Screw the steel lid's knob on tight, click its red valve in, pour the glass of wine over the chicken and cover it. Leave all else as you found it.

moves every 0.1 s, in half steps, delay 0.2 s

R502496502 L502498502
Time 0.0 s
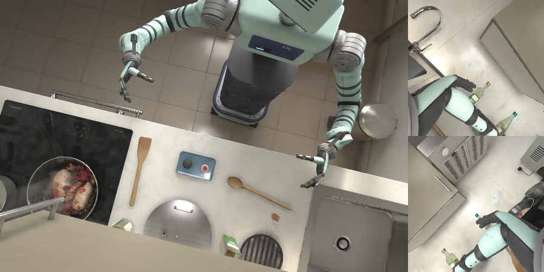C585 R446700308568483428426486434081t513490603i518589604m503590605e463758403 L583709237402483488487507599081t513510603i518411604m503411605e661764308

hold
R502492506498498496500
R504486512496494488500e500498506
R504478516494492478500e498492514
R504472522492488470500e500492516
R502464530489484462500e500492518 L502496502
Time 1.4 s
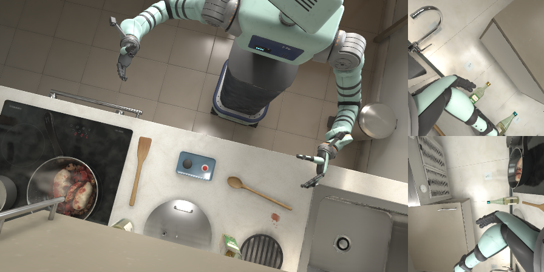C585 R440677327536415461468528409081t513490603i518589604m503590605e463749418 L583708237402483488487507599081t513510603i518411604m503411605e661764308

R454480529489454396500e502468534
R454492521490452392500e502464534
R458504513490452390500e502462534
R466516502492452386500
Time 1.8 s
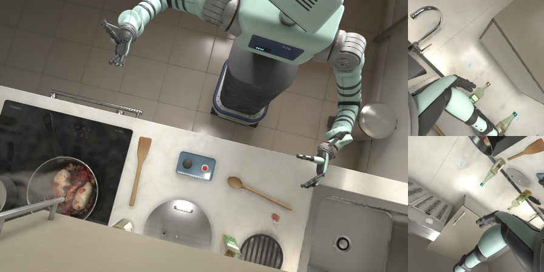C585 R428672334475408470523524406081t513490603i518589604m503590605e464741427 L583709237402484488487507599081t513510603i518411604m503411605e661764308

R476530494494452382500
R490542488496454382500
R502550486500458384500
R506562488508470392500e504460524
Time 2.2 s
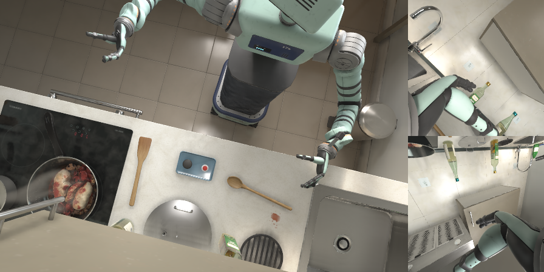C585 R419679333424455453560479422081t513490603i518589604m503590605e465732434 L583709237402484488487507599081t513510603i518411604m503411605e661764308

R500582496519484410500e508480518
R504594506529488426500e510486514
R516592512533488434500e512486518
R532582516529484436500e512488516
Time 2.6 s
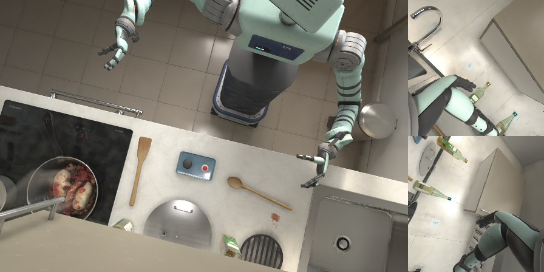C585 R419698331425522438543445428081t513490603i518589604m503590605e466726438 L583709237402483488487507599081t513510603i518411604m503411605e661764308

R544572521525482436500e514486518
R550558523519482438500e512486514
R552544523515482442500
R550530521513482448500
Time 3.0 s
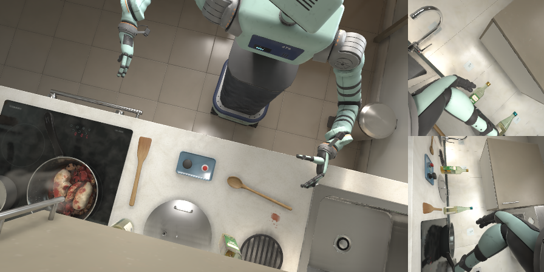C585 R427718335455566440525445421081t513490603i518589604m503590605e470724442 L583709237402484488487507599081t513510603i518411604m503411605e661764308

R548518521509482456500
R544510519505484464500
R536504517504488470500
R528500514504490476500
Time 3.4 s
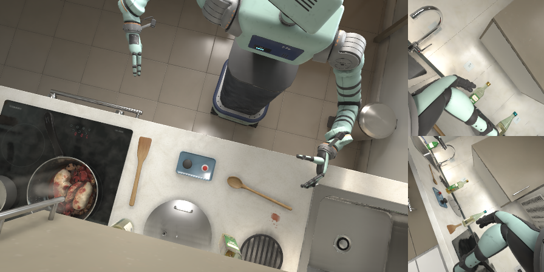C585 R439726339490581443515444418081t513490603i518589604m503590605e472722444 L583709237402484488487507599081t513510603i518411604m503411605e661764307

R520498510502492484500
R512498506500496492500
hold
R502496502
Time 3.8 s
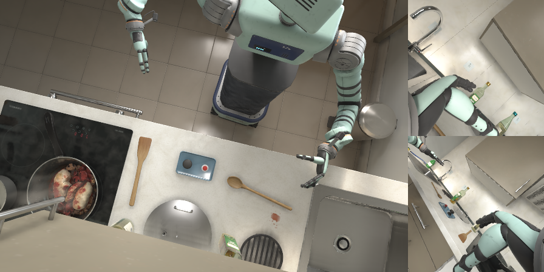C585 R445726342507583444512444418081t513490603i518589604m503590605e473722445 L583709237402484488487507599081t513510603i518411604m503411605e661764307

hold
hold
hold
hold
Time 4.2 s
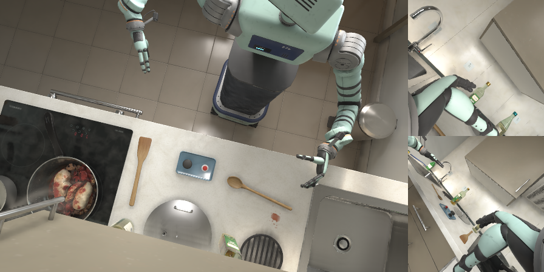C585 R446726342508583444512444418081t513490603i518589604m503590605e473721445 L583709237402484488487507599081t513510603i518411604m503411605e661764307

R502496502
R504494504
hold
hold
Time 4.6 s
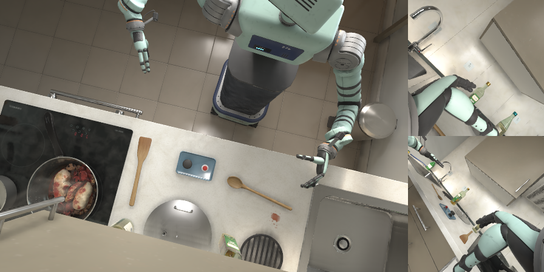C585 R446726342508583444512444418081t513490603i518589604m503590605e473721445 L583709237402484488487507599081t513510603i518411604m503411605e661764307

hold
B501499504
B502498513
B503496523
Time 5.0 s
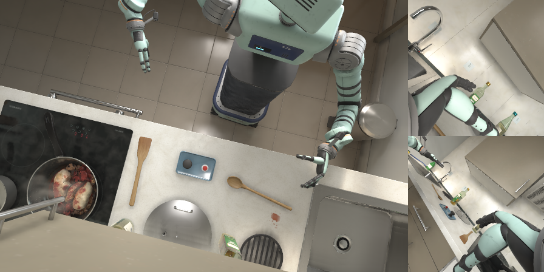C585 R446726342508583444512444418081t513490603i518589604m503590605e473721445 L583709237402483488487507599081t513510603i518411604m503411605e661764308

R500496500 B505493533
B507491543
B508490552
B510489559
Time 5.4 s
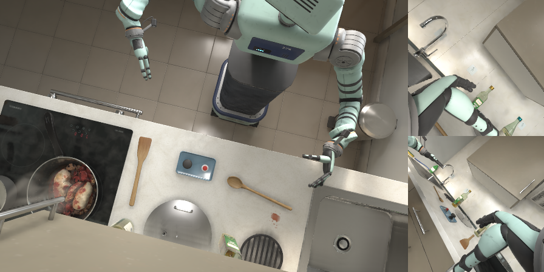C585 R446726331512583445519444419081t513490603i518589604m503590605e463721433 L592709237403483480479507597081t513510603i518411604m503411605e664764316

B511488566
B511487571
B512487574
B513486576
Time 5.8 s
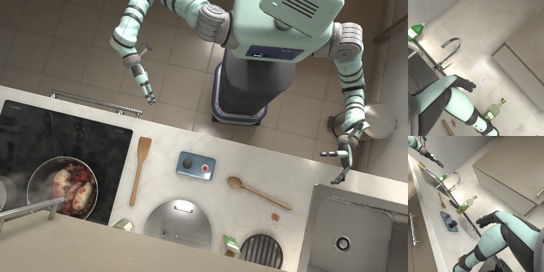C585 R451726304523583449534444424081t513490603i518589604m503590605e447721406 L611709240409484462460507592081t513510603i518411604m503411605e668764332

B513486577
B512486576
B512486573
R502496504500500500500 B511487569
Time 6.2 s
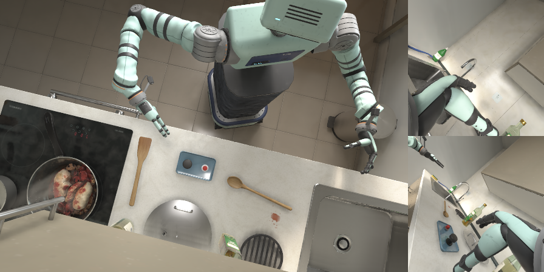C585 R463726273534583455551444435081t513490603i518589604m503590605e436721372 L634709249420484442440507580081t513510603i518411604m503411605e668764352

B510488564
B509489558
B508491550
B507493541
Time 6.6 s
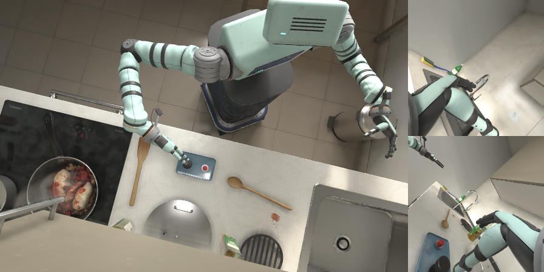C585 R480726249543583464563444446081t513490603i518589604m503590605e433721341 L652709261434484426425507565081t513510603i518411604m503411605e664764368

B505494531
B503496521
B502498511
hold
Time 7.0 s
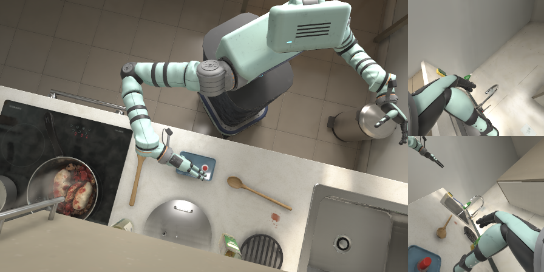C585 R492726237547583469569444454081t513490603i518589604m503590605e434721326 L662709269444484419418507556081t513510603i518411604m503411605e661764376

hold
R498498502
R488500498502498506500t500506501i500494501m500494500e500506492
R476504494506494512500t500511501i500489501m500488500e500508478
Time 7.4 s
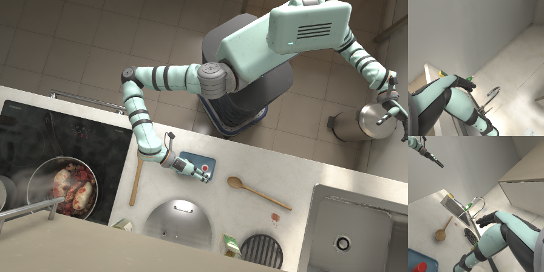C585 R493726236547583469570444455081t513490603i518589604m503590605e434721325 L662709271444484418417507555081t513510603i518411604m503411605e661764376

R468506492508490516500t500508501i500494501m500488500e498502472
R464510493508490520500t500505500i500496500m500495500e496490472
R466514496510488524500t500503500i500498500e494478472
R470514502512486526500t500517501i500489501m500496500e494474472
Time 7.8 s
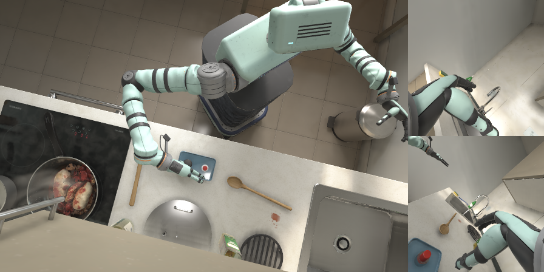C585 R487728235540588476577453457068t513499605i518580606m503578605e433722319 L662709270444484419417507555081t513510603i518411604m503411605e661764376

R478514508512486528500t500502500i500498500m500498500e496478474
R486516514512488528500t500509500i500495500m500496500e496474482
R494518522512488528500t500494499i500503499m500501500e496474488
R500520526512486528500e498484486
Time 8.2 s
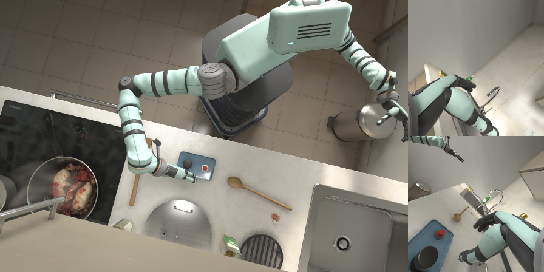C585 R481732236524596487589473462055t513507605i518574606m503576605e432716314 L662709270444484419417507555081t513510603i518411604m503411605e661764376

R508518528510488524500e498486492
R512516526508492518500e498484498
R510510524506494512500e500486496
R510506518504494508500
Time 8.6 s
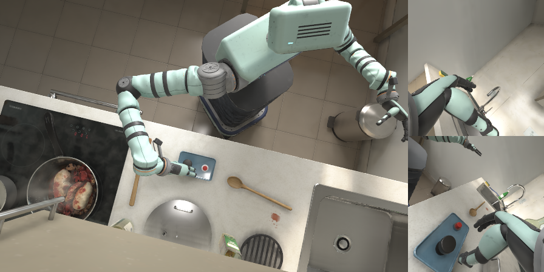C585 R481738241505600497595494469061t513503604i518576605m503577605e432713313 L662709270444484418417507555081t513510603i518411604m503411605e661764376

R506502510
R502500504502500502500
hold
hold
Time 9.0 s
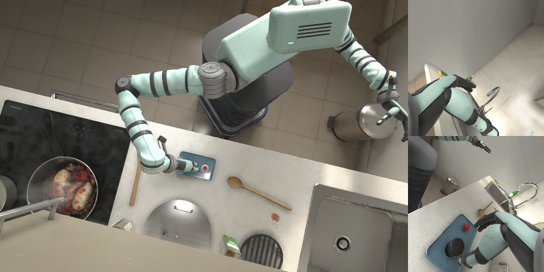C585 R482739244500600500596500472061t513503604i518576605m503577605e432712313 L662709270444484419417507555081t513510603i518411604m503411605e661764376

hold
hold
hold
R502496502
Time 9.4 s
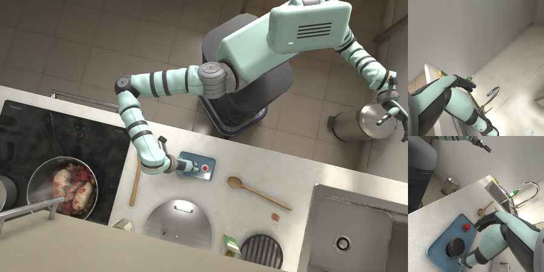C585 R482740244500600500596500472061t513503604i518576605m503577605e432712313 L662709270444484419417507555081t513510603i518411604m503411605e661764376

hold
hold
hold
R500518500t500504500i500495500m500495500
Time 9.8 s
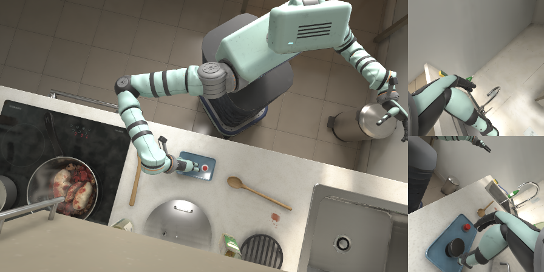C585 R482739244500600500596500472061t513503604i518576605m503577605e432711313 L662709270444484419417507555081t513510603i518411604m503411605e661764376

R500538498t500511500i500493500m500496500
R500550500498500500500t500502500i500498500m500498500
R502554502t500506500i500496500m500498500
R500544502t500498500i500501500
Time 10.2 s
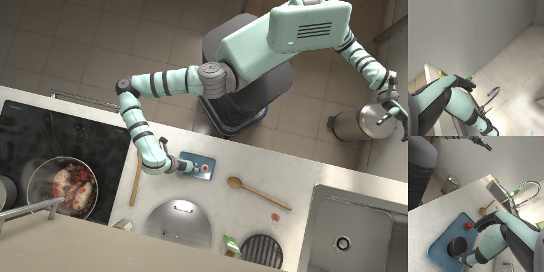C585 R482746243500600500596500472051t513508605i518571605m504573605e432716313 L662709270444484419417507555081t513510603i518411604m503411605e661764376

R500528502
R500512502i500501500
hold
hold
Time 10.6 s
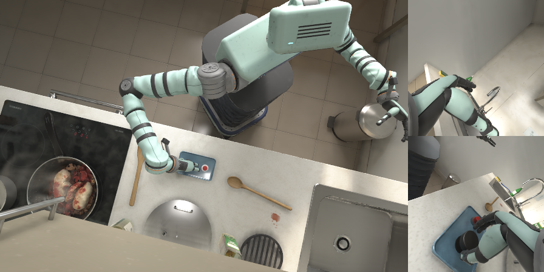C585 R482755243500600500596500472051t513508605i518572605m504572605e433720314 L662709270444484419417507555081t513510603i518411604m503411605e661764376

R500504504t500503500i500497500m500497500
R498508506t500505500i500495500m500495500
R498504504i500495500m500495500
Rt500505500i500495500m500495500
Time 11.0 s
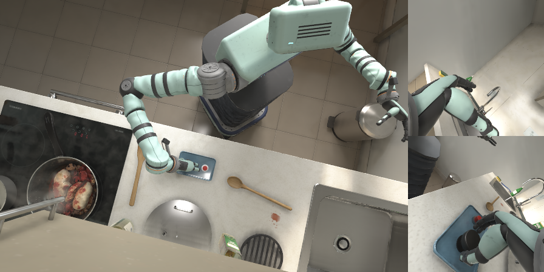C585 R482756243500600500596500472049t513509605i518570605m504570605e433721315 L662709270444484419417507555081t513510603i518411604m503411605e661764376

Rt500504500i500495500m500495500
Rt500504500i500495500m500495500
Rt500504500i500495500m500495500
Rt500499500i500498500m500495500
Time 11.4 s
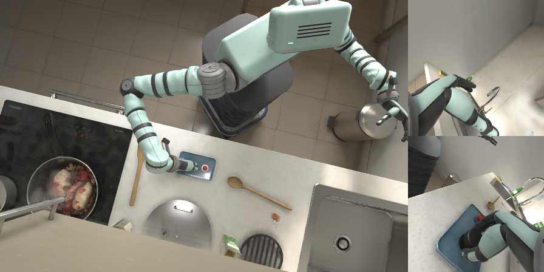C585 R482757243500600500596500472037t513514605i518564605m504564605e433721315 L662709270444484419417507555081t513510603i518411604m503411605e661764376

Rt500501500m500499500
Rt500507499i500496499m500499499
Rt501514498i500493499m500498499
Rt501517497i500491498m500496499
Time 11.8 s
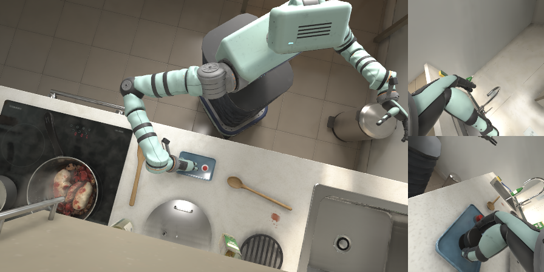C585 R482757243500600500596500472035t513513605i518562605m504561606e433721315 L662709270444484419417507555081t513510603i518411604m503411605e661764376

R500494502t501510498i500493499m500497499
R500476502t500504499m500497500
R500456500t501506499i499493499m500497500
R496440486t501508499i499493499
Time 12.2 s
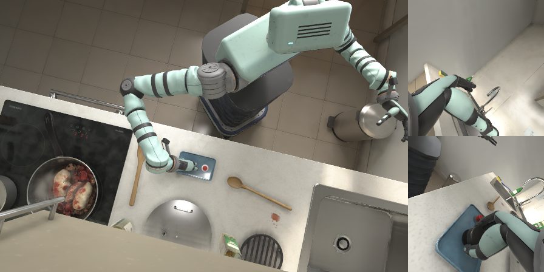C585 R482756243500600500596500472026t513520604i518559605m504558605e433720314 L662709270444484419417507555081t513510603i518411604m503411605e661764376

R490434466500504498500t501509498
R483442440500508498500
R477452418500508500500t501510498i500493498m500498499
R475458408500510500500t501511498i500492498m500497499
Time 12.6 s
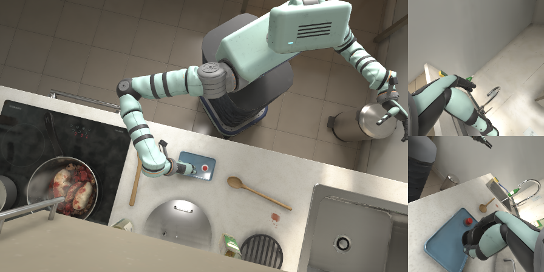C585 R480743238501600500595499470024t513520604i517557605m504557605e432712307 L663709270444483419417507555081t513510603i518411604m503411605e661764376

R475460408498512500500t501512497
R479458408498514502500t501514497i500491498m500496499
R481460406498514502500
R485464404498514502500
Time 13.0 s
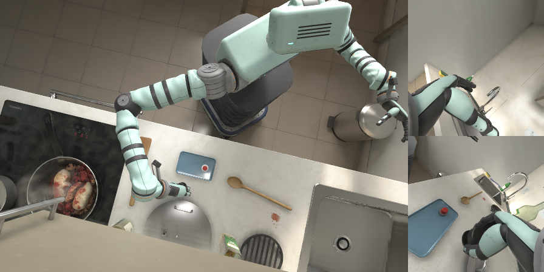C585 R475734217501600501593499462023t513521604i518557605m503556605e436703290 L662709270444484418417507555081t513510603i518411604m503411605e661764376

R487466410498514502500
R489474436496512500500
R494486466496508502500
R496492480498506502500
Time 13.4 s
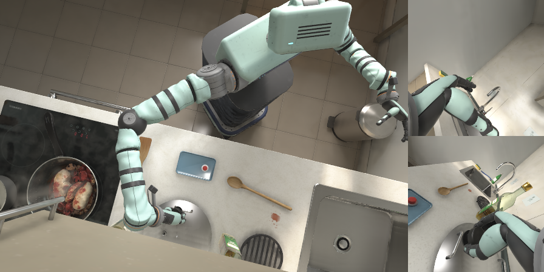C585 R472727196501600501588500453023t513521604i518556605m503556605e444691275 L662709270444484418417507555081t513510603i518411604m503411605e661764376

R498492482
R500492480498504500500t501509498i499493499m500497499
R500494480t502510498m500496499e520480482
R498492482498504500500t501509498m500497499e516490482
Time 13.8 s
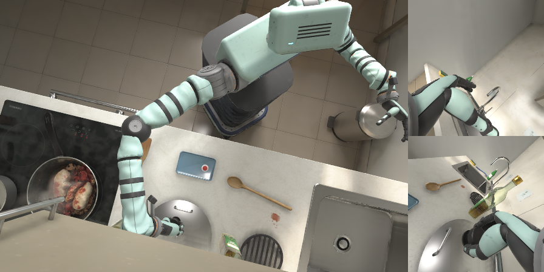C585 R471726190501600500587499450023t513521604i518556605m503556605e448686271 L662709270444484418417507555081t513510603i518411604m503411605e661764376

R492488482498506502500t501510498e510504482
R492490482t501510498e510512476
R498498468498506500500
R501508450498512500500t501512497i499492498m500497499
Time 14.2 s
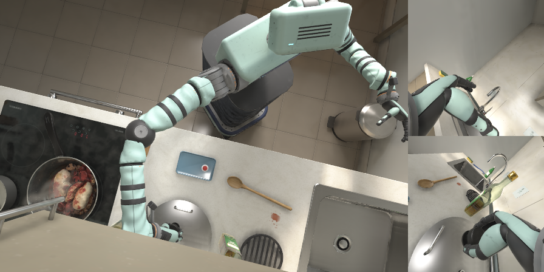C585 R470725185500600500585500447023t513520604i518556605m503556605e451686267 L662708270444484418417507555081t513510603i518411604m503411605e661764376

R505514440500514500500t501514497i499491498m500496499
R509526448500512500500
R509540460500510502500
R506540478498506502500t501514496
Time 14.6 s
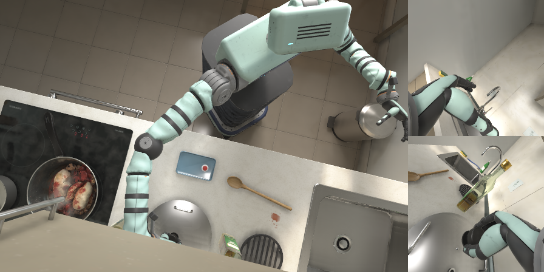C585 R470728174501600500580499441023t513520604i517556605m503555605e458699255 L662709270444484418417507555081t513510603i518411604m503411605e661764376

R502532494
R500518502t501513497i500492498
Rt500509498i500494498m501498499
hold
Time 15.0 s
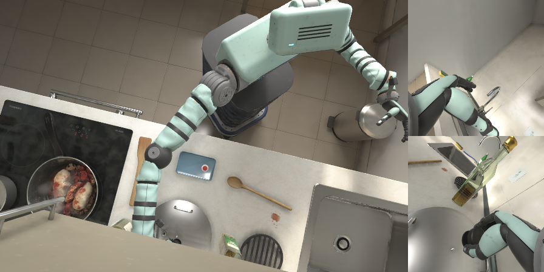C585 R471737169501600500578500438023t513520604i517556605m503555605e461703253 L662709270444484418417507555081t513510603i518411604m503411605e661764376

Ri500494499
R500496504
hold
hold
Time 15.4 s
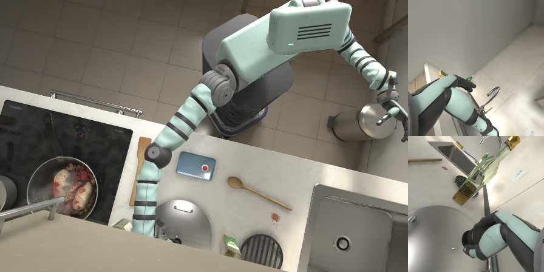C585 R472737169500600500578500438023t513520604i518556605m504556605e461703253 L662709270444484419417507555081t513510603i518411604m503411605e661764376

hold
hold
R502494504
hold
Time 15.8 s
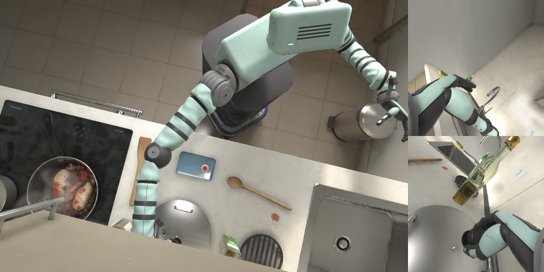C585 R471737169500600500578500438023t513520604i518556605m504556605e461703253 L662709270444484419417507555081t513510603i518411604m503411605e661764376

hold
R500504506498500506500
R500512508498500510500
R500518508496500514500
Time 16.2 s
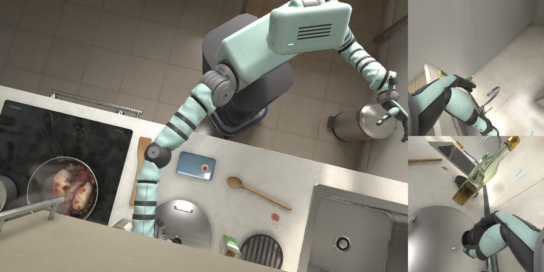C585 R471737169500600500578500438023t513520604i518556605m504556605e460703254 L662709270444484419417507555081t513510603i518411604m503411605e661764376

R502524508494500518500
R500528508496500516500
R500530508498500512500
R500526506
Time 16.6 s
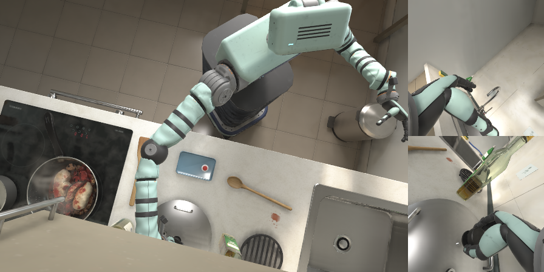C585 R471743170488599497578508438023t513520604i518556605m504556605e456703257 L662709270444484419417507555081t513510603i518411604m503411605e661764376

R500520504
R502510502
hold
R500494504
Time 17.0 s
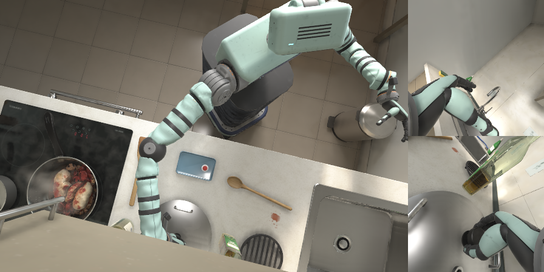C585 R471749171484599496577510438023t513520604i518556605m504556605e456705257 L662709270444484419417507555081t513510603i518411604m503411605e661764376

Rt502510498m500497499
hold
hold
hold
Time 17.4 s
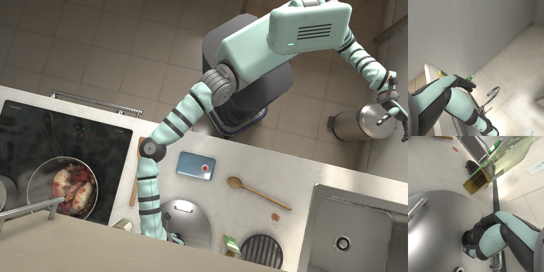C585 R471749171484599496577510438023t513520604i518556605m504556605e456705258 L662709270444484419417507555081t513510603i518411604m503411605e661764376

hold
hold
hold
R500498504
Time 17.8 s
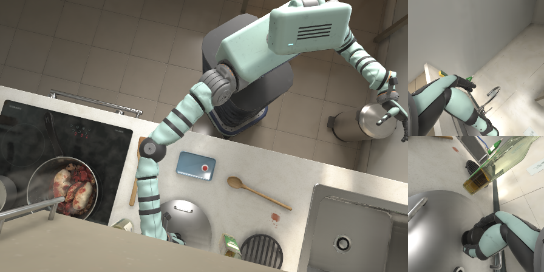C585 R471749171484599496577510438023t514520604i518556605m504556605e456705257 L662709270444484419417507555081t513510603i518411604m503411605e661764376

hold
R502494502500508500500
R502494502500524500500
R502496504498536500500
